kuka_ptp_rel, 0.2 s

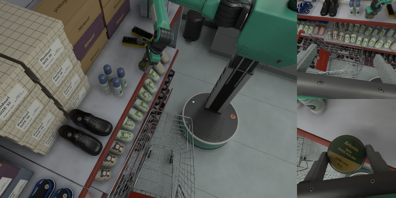R joints 102 104 -103 133 -117 90 87, 374 -555 1276, 21 -34 -92, -85 -52 0, 72. L joints 96 26 -34 121 -81 89 13, 385 13 1678, 28 -76 -58, -95 -14 -27, 110. Torso joints 923. Camera 980 -288 2141, -43 -17 -89, -39 92 1

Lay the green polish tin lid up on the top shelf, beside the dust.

R: PTP_REL {A1 -1.72, A2 5.45, A3 1.04, A4 -3.14, A5 -0.54, A6 -3.98, A7 -7.60}
R: GRIP(65.8)
L: PTP_REL {A1 -0.07, A2 0.05, A3 0.03, A4 -0.01, A5 0.02, A6 -0.01, A7 -0.08}
